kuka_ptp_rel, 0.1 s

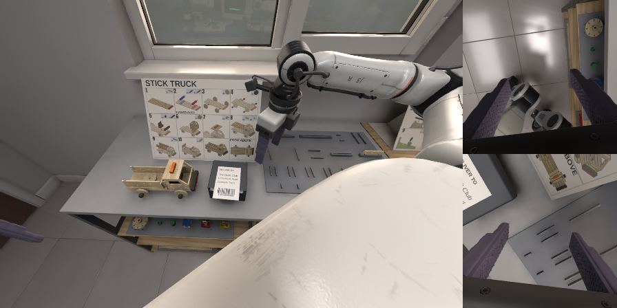R joints 86 77 -77 129 -89 96 35, 354 -325 129, 6 -3 -100, 28 -96 5, 88. L joints 103 65 -95 120 -81 94 -70, 380 280 148, -1 1 -100, 82 -57 -1, 86. Torso joints 262. Base. Head -33 49. Camera 135 -43 493, 55 -36 -75, -55 -84 0

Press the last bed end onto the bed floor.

R: PTP_REL {A1 -0.70, A2 5.59, A3 -0.49, A4 0.33, A5 -0.51, A6 -1.70, A7 -2.04}
L: PTP_REL {A1 -0.16, A2 0.02, A3 -0.12, A4 0.05, A5 -0.20, A6 -0.20, A7 0.01}
SET_torso({t1 1.6})
